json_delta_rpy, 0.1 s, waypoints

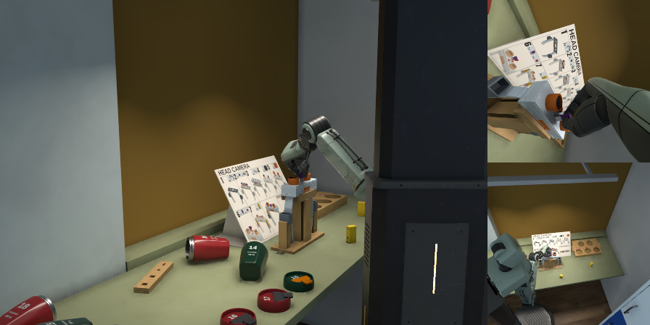R 486 231 1032, 58 -35 -74, 59 80 9, 0, tips 19 49 148, 22 67 150, 8 54 76, -13 52 68. Base. Camera -1144 350 1327, 99 5 -16, 5 -100 -1

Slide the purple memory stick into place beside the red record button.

{"arm": {"position": {"x": -2.1, "y": 1.0, "z": 3.1}, "rotation": {"roll": -2.8, "pitch": -5.2, "yaw": -0.2}, "thumb": {"thumb_x": 2.1, "thumb_y": 4.5, "thumb_z": -1.5}, "index": {"index_x": 0.7, "index_y": -6.5, "index_z": -1.4}, "middle": {"middle_x": 0.0, "middle_y": -0.2, "middle_z": 0.8}, "ring": {"ring_x": 0.0, "ring_y": -0.1, "ring_z": 0.3}}, "base": {"forward": -0.1, "left": 0.0, "turn_left": -0.1}}
